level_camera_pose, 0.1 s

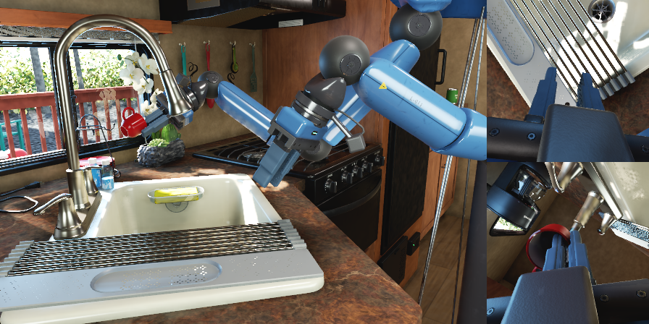R -253 159 970, -73 44 -52, 65 67 -34, 8. L 38 192 640, -52 85 11, 55 23 81, 28. Camera 339, -1 25 97, 100 2 0
R437540493427544448565567466008 L510548410448585511555523581028

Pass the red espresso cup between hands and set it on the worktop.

R446541492429548448565573480000 L508547414447583514561526575028
